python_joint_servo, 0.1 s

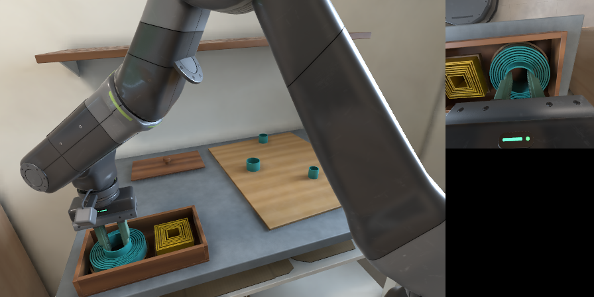R joints -58 44 78 0 58 58, 398 427 44, 0 -1 -100, -1 100 -1, 27. Torso joints 437. Base. Camera -43 304 437, 88 -23 -42, -28 -96 -5
arm.servo_j([-1.020, 0.765, 1.365, 0.001, 1.016, 1.006])
arm.gripper.move(0.027)
torso.move(0.437)
base.move(0.000, 0.000, 0.000)

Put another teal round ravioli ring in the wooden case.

arm.servo_j([-1.019, 0.782, 1.375, 0.001, 0.989, 1.006])
arm.gripper.move(0.030)
